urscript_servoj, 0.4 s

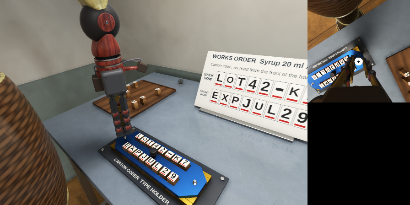R joints 37 9 56 107 1 8 -167, 314 -209 77, -1 1 -100, 78 63 0, 26. Torso joints 411. Base. Camera -24 -451 370, 81 33 -49, 32 -94 -9
servoj([0.6394, 0.1538, 0.9803, 1.8745, 0.0225, 0.1391, -2.9091])
rq_move(205)
set_torso([0.411])
set_base([0.000, 0.000, 0.0000])

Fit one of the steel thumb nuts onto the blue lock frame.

servoj([0.6370, 0.1565, 0.9833, 1.8728, 0.0203, 0.1327, -2.9029])
rq_move(254)
set_base([0.000, 0.000, 0.0001])
